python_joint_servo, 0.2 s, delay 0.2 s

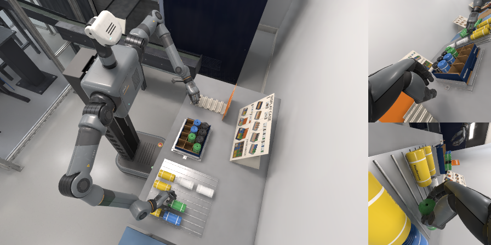R joints 14 88 -76 94 34 30 -30, 445 -430 50, 65 -7 -76, 13 99 2, 40, tips 16 19 123, 26 76 125, 6 75 124, -13 40 60. L joints -10 86 -33 129 111 1 -53, 414 228 128, 30 -30 -91, -65 63 -42, 20, tips 17 -29 123, 25 -65 124, 6 -65 124, -13 -40 66. Torso joints 804. Base. Camera 535 -560 1275, -11 47 -88, 97 26 2
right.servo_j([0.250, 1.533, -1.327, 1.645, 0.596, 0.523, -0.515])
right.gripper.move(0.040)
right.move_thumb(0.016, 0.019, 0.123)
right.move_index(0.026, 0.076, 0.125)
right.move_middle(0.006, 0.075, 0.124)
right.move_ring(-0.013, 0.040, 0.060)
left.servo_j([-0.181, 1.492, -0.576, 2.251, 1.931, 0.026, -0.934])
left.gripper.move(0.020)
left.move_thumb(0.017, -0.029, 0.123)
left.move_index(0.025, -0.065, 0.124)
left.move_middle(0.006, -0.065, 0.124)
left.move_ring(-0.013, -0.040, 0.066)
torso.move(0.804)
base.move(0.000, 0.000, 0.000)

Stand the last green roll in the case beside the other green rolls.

right.servo_j([0.122, 1.626, -1.198, 1.825, 0.916, 0.618, -0.627])
right.gripper.move(0.026)
right.move_thumb(0.020, 0.052, 0.113)
right.move_index(0.024, 0.057, 0.121)
right.move_middle(0.006, 0.059, 0.119)
right.move_ring(-0.013, 0.041, 0.058)
left.servo_j([-0.183, 1.491, -0.574, 2.250, 1.930, 0.024, -0.933])
left.move_ring(-0.013, -0.041, 0.066)
